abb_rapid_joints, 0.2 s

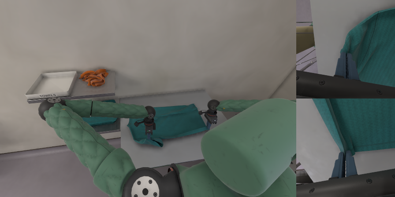R joints 89 62 -114 119 -91 76 -33, 583 -323 50, -23 0 -97, 97 -2 -23, 4. L joints 97 50 -117 132 92 -73 -18, 497 176 114, -24 0 -97, 97 -10 -24, 2. Torso joints 737. Base. Camera -29 252 966, 73 -9 -67, -11 -99 2
T_ROB_R: MoveAbsJ [89.0,61.7,-113.7,118.7,-91.5,75.8,-32.9], vmax, fine, tool0;
T_ROB_R: g_MoveTo 4.4;
T_ROB_L: MoveAbsJ [96.7,50.2,-117.3,131.8,91.8,-73.0,-17.6], vmax, fine, tool0;
T_ROB_L: g_MoveTo 2.2;
Set_torso [736.7];
Set_base [0.0,0.0,0.0];

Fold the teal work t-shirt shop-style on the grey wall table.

T_ROB_R: MoveAbsJ [89.3,61.0,-113.2,117.0,-88.5,77.3,-34.8], vmax, fine, tool0;
T_ROB_R: g_MoveTo 1.6;
T_ROB_L: MoveAbsJ [97.8,49.7,-115.7,129.1,97.0,-75.1,-19.7], vmax, fine, tool0;
T_ROB_L: g_MoveTo 0.6;
Set_base [0.0,0.1,0.0];
